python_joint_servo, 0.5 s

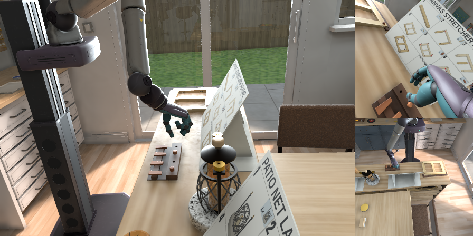R joints 25 74 -29 88 -79 -55 41, 485 -284 81, 0 0 -100, 94 35 0, 26, tips 15 27 125, 24 67 125, 6 67 125, -10 40 66, -22 39 59. Torso joints 918. Base. Camera 518 -1178 552, -3 91 -42, 100 0 -7
arm.servo_j([0.441, 1.289, -0.498, 1.532, -1.371, -0.954, 0.709])
arm.gripper.move(0.026)
arm.move_thumb(0.015, 0.027, 0.125)
arm.move_index(0.024, 0.067, 0.125)
arm.move_middle(0.006, 0.067, 0.125)
arm.move_ring(-0.010, 0.040, 0.066)
arm.move_little(-0.022, 0.039, 0.059)
torso.move(0.918)
base.move(0.000, 0.000, 0.000)

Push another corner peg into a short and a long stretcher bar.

arm.servo_j([0.533, 1.383, -0.517, 1.397, -1.409, -0.994, 0.728])
arm.gripper.move(0.025)
arm.move_thumb(0.015, 0.026, 0.125)
arm.move_index(0.024, 0.068, 0.125)
arm.move_little(-0.021, 0.039, 0.059)
